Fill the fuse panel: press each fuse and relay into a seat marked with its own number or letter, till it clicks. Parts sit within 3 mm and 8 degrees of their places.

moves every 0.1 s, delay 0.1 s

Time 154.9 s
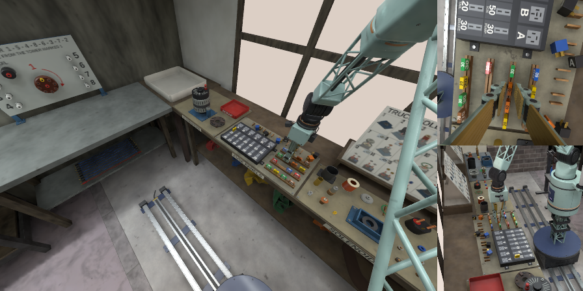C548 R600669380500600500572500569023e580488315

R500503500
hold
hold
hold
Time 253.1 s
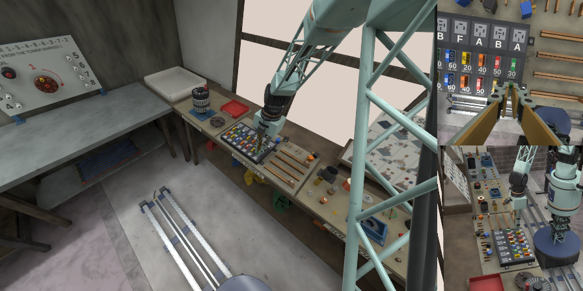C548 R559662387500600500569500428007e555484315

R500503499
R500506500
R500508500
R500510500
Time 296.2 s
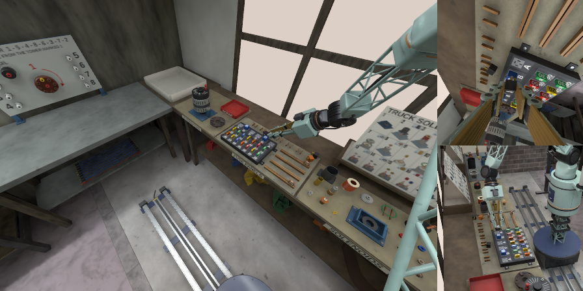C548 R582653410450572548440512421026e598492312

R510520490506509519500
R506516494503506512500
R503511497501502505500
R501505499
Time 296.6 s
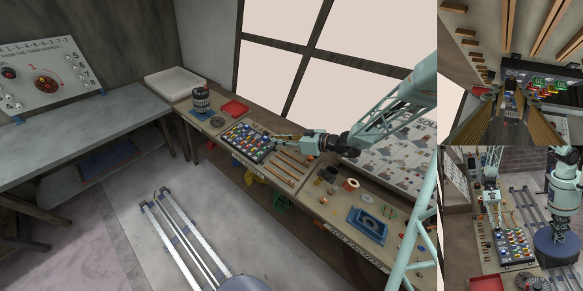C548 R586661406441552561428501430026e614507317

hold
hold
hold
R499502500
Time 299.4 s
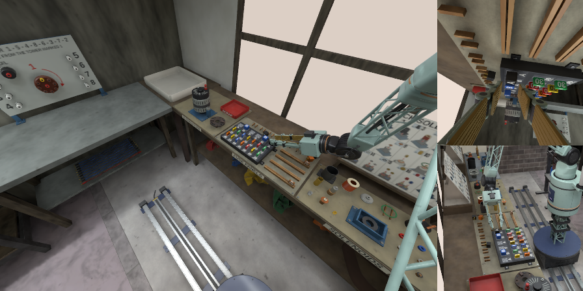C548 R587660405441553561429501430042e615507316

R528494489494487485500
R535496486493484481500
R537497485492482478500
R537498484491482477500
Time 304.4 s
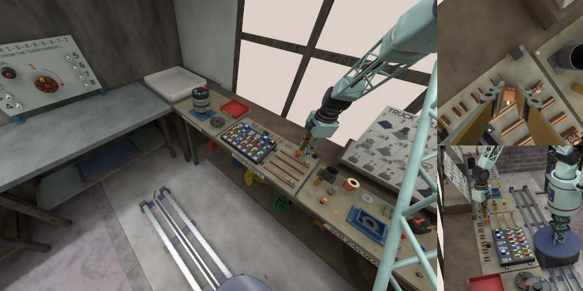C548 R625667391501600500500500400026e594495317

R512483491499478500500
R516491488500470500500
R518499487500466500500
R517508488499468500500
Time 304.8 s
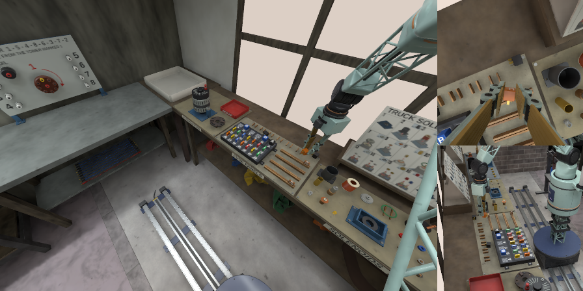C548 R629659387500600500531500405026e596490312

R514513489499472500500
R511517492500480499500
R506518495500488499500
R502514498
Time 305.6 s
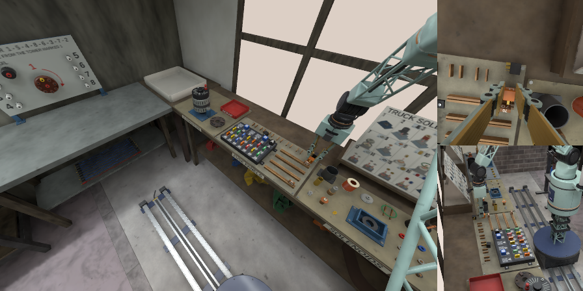C548 R636670382500600500569500428026e602496314

R500503500
hold
R500501500
hold
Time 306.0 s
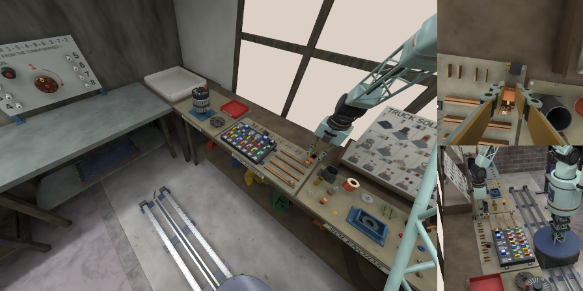C548 R636671382500600500569500428026e602496314

hold
R500500500500499500515
hold
hold
hold
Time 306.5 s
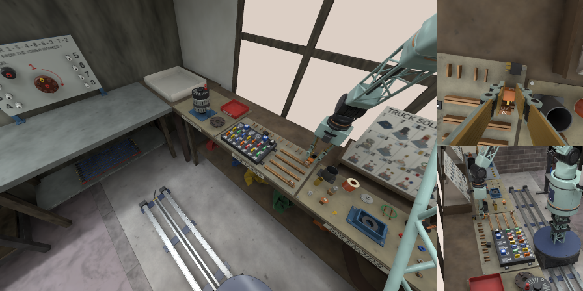C548 R636671382500600500570500429027e602496314

hold
hold
R500497500
R500492500500500501500
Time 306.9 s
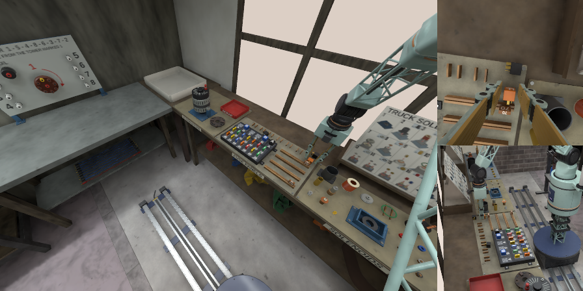C548 R636671382500600500570500428042e602496314

R500486500498500503500
R501482500494501506500
R501483501489500511500
R501487501485500515500
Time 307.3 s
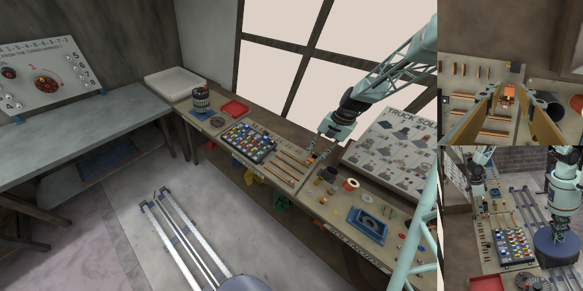C548 R636665382494600495569500428042e603495313

R501495501484500517500
R500502500485500516500
R500506500489500512500
R501508499494500507500
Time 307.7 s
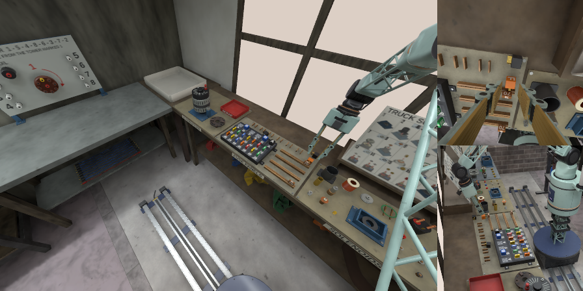C548 R636663382474593474570500428042e612510321

R500505499
R500503499499500501500
R500501500
hold
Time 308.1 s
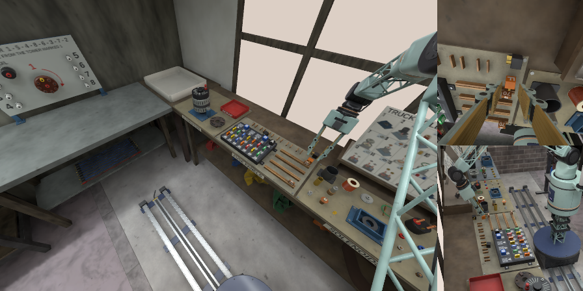C548 R636665382470591470570500428042e616518324

hold
R499503500
R499507500
R499512500
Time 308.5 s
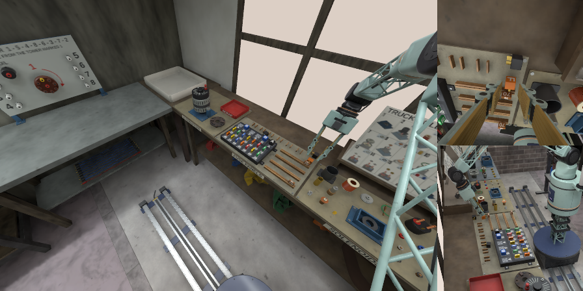C548 R636666382470591470570500428042e616518324

R500514500
R500514500
R500513500
R500509500
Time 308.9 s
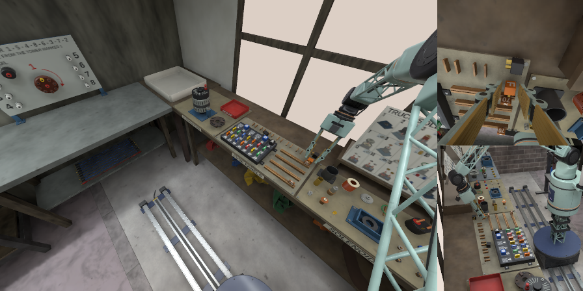C548 R636671382470590470570500428042e616521326

R500506500501500500460
R500502500501500500460
R501501500500500500460
R500500500500500500465
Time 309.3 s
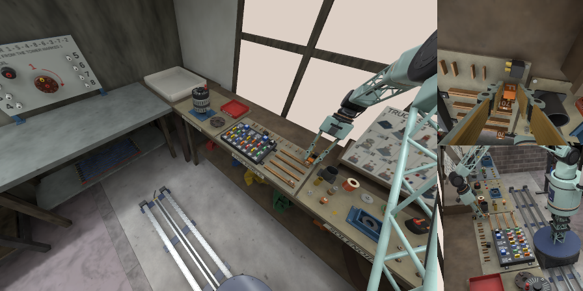C548 R636674382469591471570500428029e617523327

R500500500
hold
R500499500
R500494500
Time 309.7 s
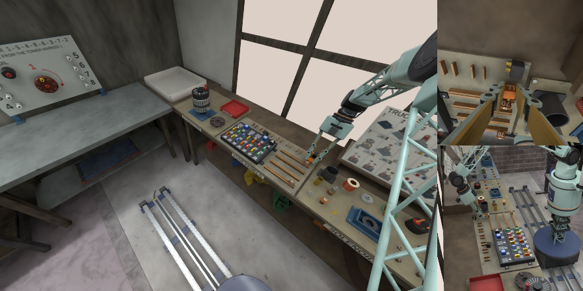C548 R636674382469591471570500428026e617523327

R499487501
R497477502502498500500
R492470505505496500500
R481465511511492500500
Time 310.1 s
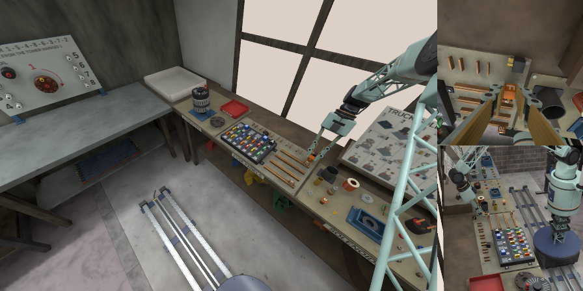C548 R635667383470591472571502430026e616519325

R470465518518487500500
R460468524525483499500
R455473528528481500500
R457483526527482500500
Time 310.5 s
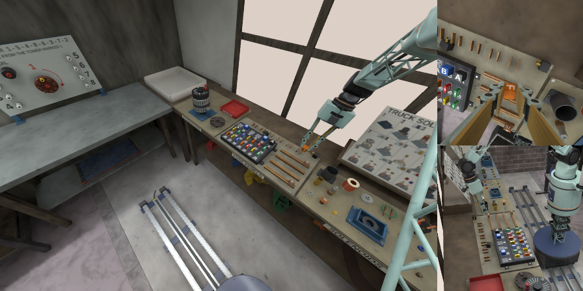C548 R619652393475597498586521454026e601494313

R463493524525483501500
R468499521522485502500
R472499518520487502500
R473501517518488502500
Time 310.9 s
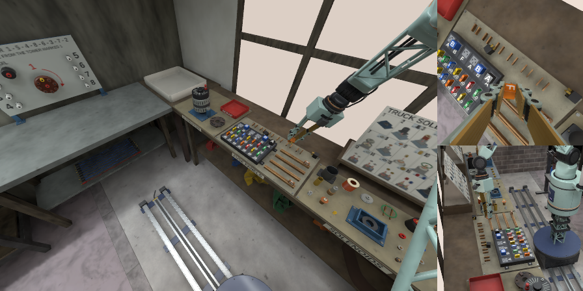C548 R604650402473594522594531483026e594486308

R475501516517489501500
R477502516517489501500
R478501515516489501500
R479502515516490501500
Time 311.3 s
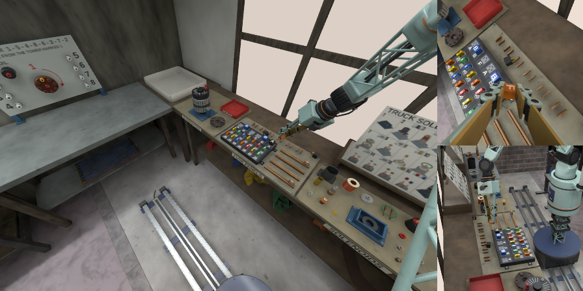C548 R595650408469587537595532504026e592485307

R478502515516490501500
R478502516516490501500
R477502517516489501500
R474504518518488501500
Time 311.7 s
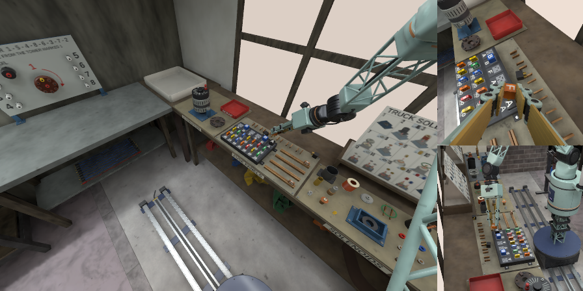C548 R585650414462578550592529525026e592487310

R473505520519487502500
R472507522520486502500
R470511524522485502500
R468515526525484501500
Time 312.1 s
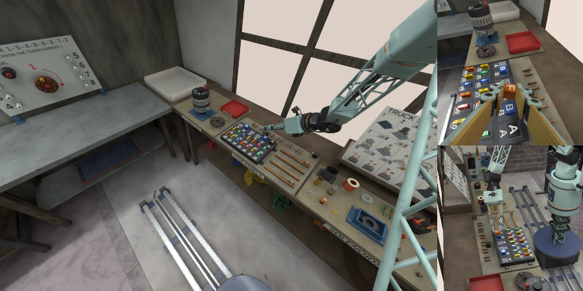C548 R573653423451563560585519550026e593495317

R470519524523486501500
R475521520519488502500
R485517512513493502500
R494513506506497502500
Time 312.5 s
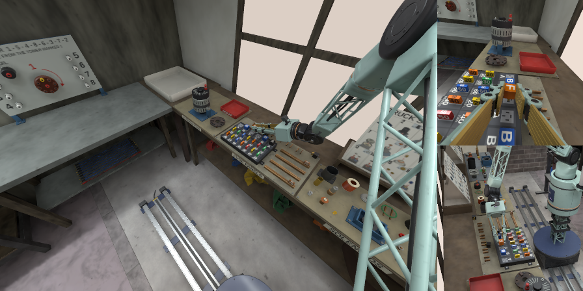C548 R561660432438546564573502569026e596513330

R498506501502499501500
hold
hold
hold
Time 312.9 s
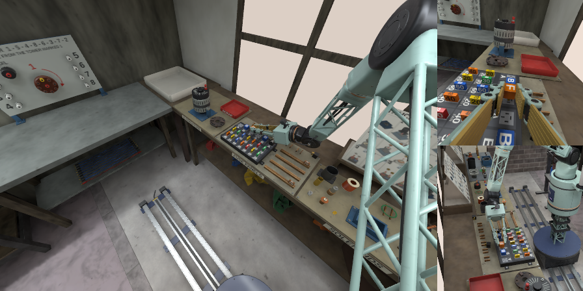C548 R561663433437542565572500570026e597519333

R500502500
R500503500
R501504500
R501505500
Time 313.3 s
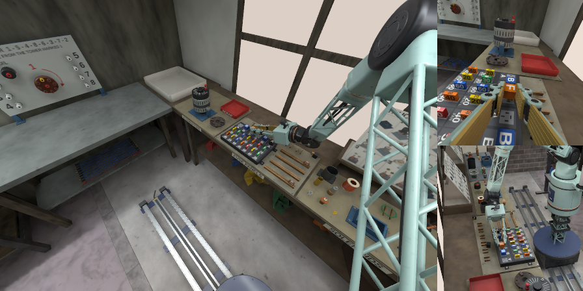C548 R561664433437543565572500570026e597519334

R500506500
R500506500
hold
hold
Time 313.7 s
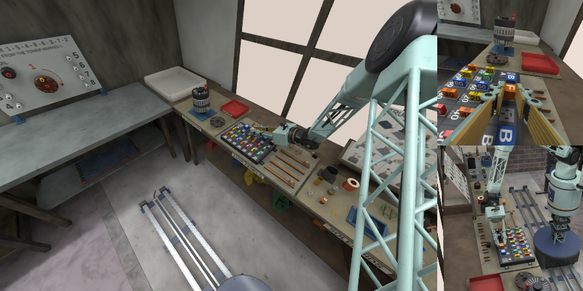C548 R561666433437542565572500570026e598521335

R500500500
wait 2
R500501500
R500502500
R500503500
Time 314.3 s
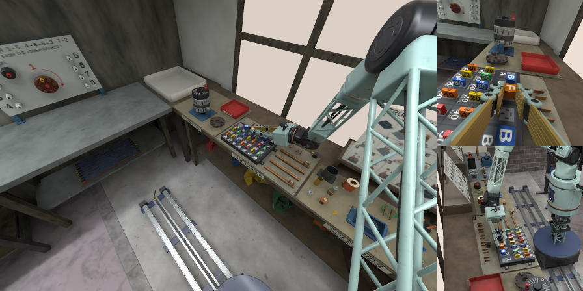C548 R561666433437542565572500570026e598521335

R500505500
R500506500
R500509500
R500512500
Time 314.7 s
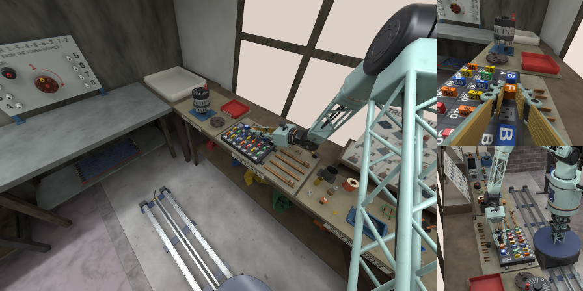C548 R561667433436542565572500570026e598523336

R500513500
hold
hold
R500507500
R500501500499500499515
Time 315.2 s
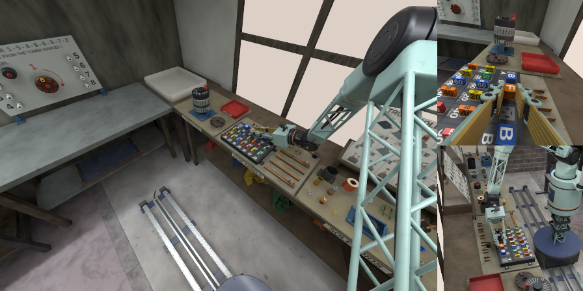C548 R561667433436541565572500570026e599523336

R500500500
hold
R500499500
R500498500
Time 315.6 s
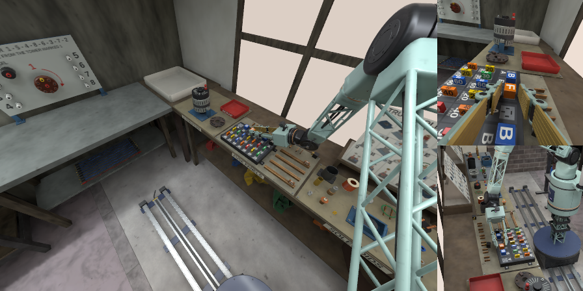C548 R561667433437542565572500570042e598522335

R500494500
R500489500
R503483498499500499500
R509480495498500497500
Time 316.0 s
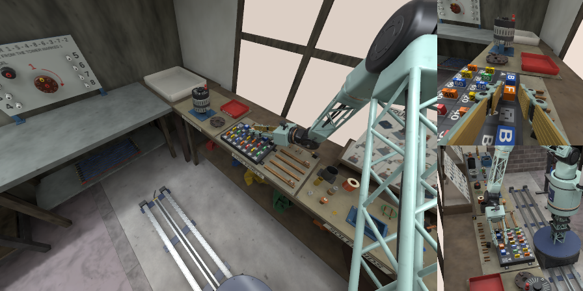C548 R561664433437542565572500570042e597518333

R522480489494500494500
R534484483491500492500
R545490478488500489500
R551495474485500486500
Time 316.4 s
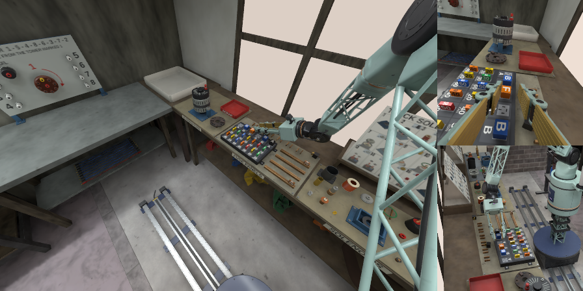C548 R572656427441553561572500569042e600505323

R554497473484500485500
R555497473484500484500
R553498474484500485500
R550497476484500485500
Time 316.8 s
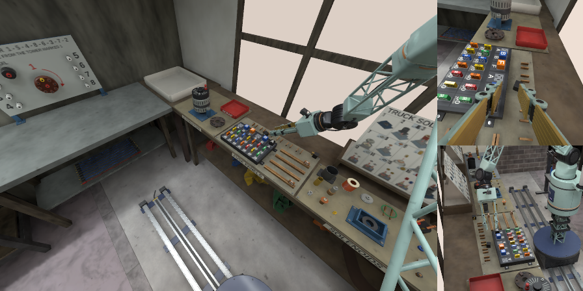C548 R591655417452573549572500569042e602496314

R548499477485500485500
R548499477485500485500
R549501475485501485500
R550505476485501485500
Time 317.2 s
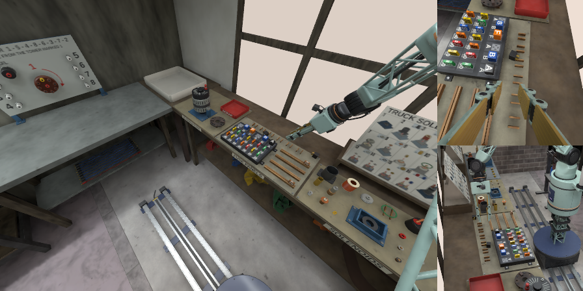C548 R612653407468589533572500569042e603491309

R550509475484500485500
R551515475484500484500
R548520477485500484500
R540521481487500487500
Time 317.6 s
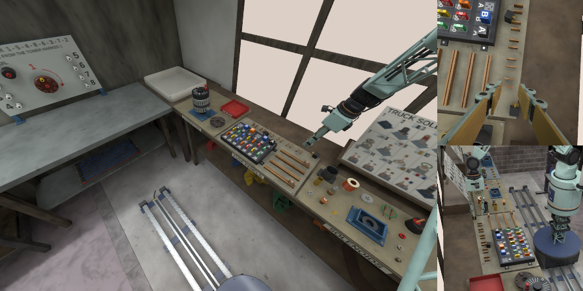C548 R634657396486598514572501569042e605492309

R529520486490501490500
R516516492494501493500
R505510496
R501505499
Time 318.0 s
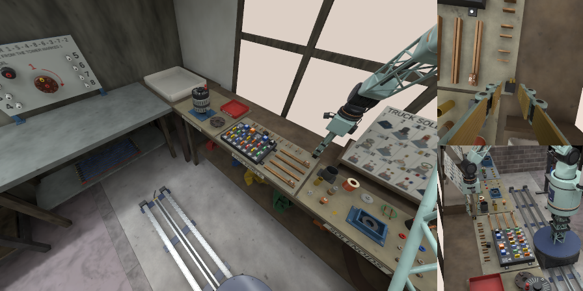C548 R646665390497600501573501568042e608499313

R500503500
hold
hold
R499505500
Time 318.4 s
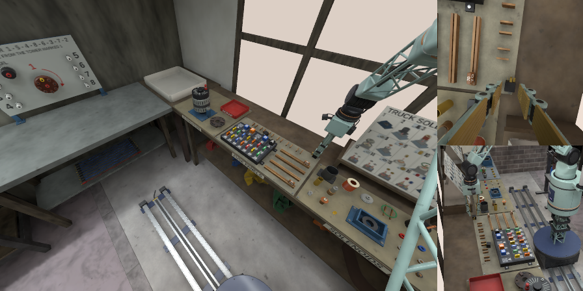C548 R647666390499600500573500568042e607499314

R499511500
R500515500
R500514500500500499500
R500511499
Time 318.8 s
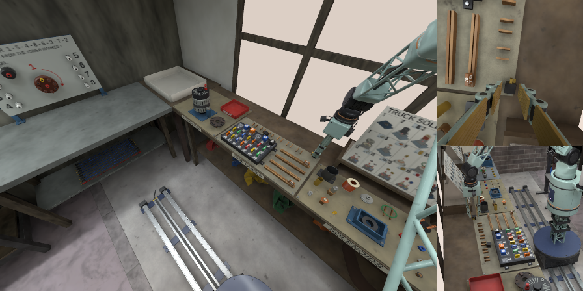C548 R646670390500600500573500568042e608501316

R499507500500500500460
R500504500
hold
hold
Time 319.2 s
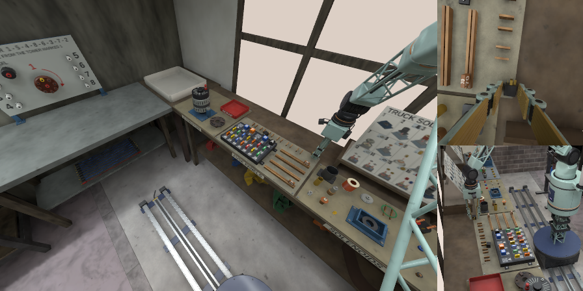C548 R646673390500600500573500569028e608503317

hold
hold
R500499500
R500495500
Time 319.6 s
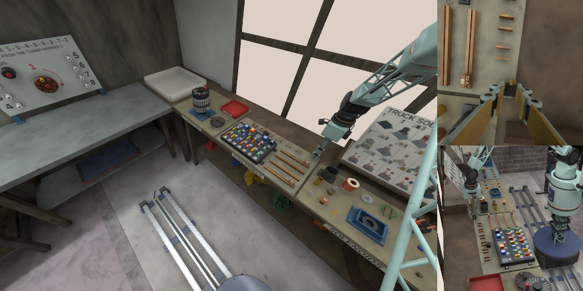C548 R646673390500600500573500569026e608503317

R500491500
R500489500500502500500
R499491500500506500500
R498494500500514500500
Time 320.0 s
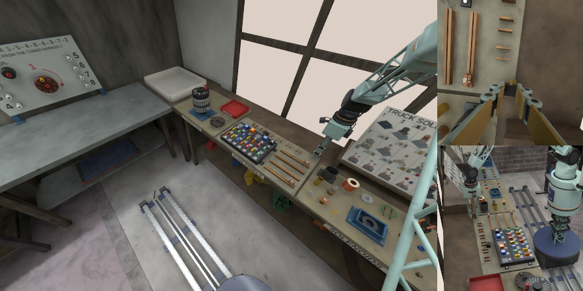C548 R646670390500600500574500568026e608501316

R498497500500522500500
R497500500499529500500
R496500500499534500500
R496500500500536500500
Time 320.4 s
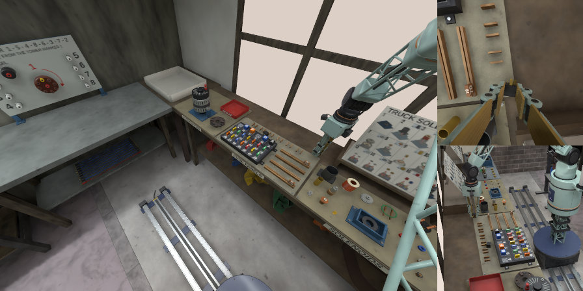C548 R645669390500600500593500536026e606501316

R497500500500536500500
R497500500500536500500
R496500500500537500500
R496499500500537500500
